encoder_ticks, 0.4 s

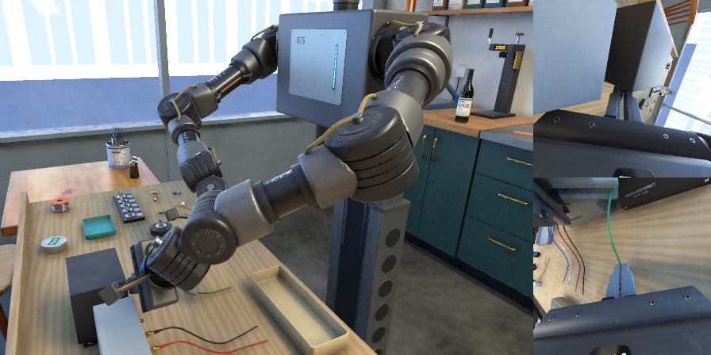R joints 62 2 -108 82 -12 -40 -52, 530 153 25, 51 55 -66, 31 -83 -46, 1. L joints 71 34 -102 68 -23 27 -45, 639 155 73, 18 -76 -62, -3 -64 77, 7. Torso joints 845. Base. Camera 758 803 512, -49 -80 -34, -86 52 2
2758,2067,823,2981,1909,1593,1461,1,2858,2438,889,2827,1790,2356,1540,7,845,0,0,2048

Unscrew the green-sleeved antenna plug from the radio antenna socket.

2758,2067,823,2981,1910,1594,1460,0,2974,2364,806,2898,1618,2144,1591,22,845,0,0,2048
